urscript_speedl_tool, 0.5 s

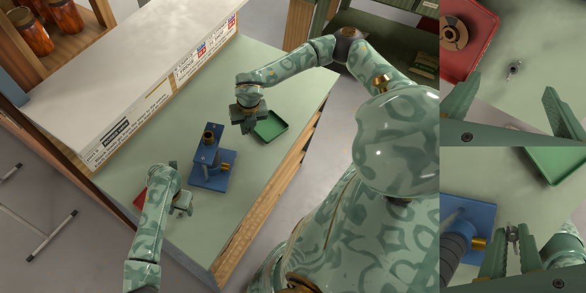R 50 796 553, 0 100 0, 98 0 17, 15. L -178 870 313, -1 100 0, 96 0 -28, 76. Base. Camera 942, -4 85 53, 100 5 0

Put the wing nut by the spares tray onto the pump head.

speedl(in_tool([0.014, -0.147, -0.139, 0.01, 0.00, 0.66]), a=5) # right
rq_move(255) # right
speedl(in_tool([0.000, 0.000, 0.000, 0.00, 0.00, 0.00]), a=5) # left
rq_move(79) # left
set_base([0.000, 0.000, 0.000])
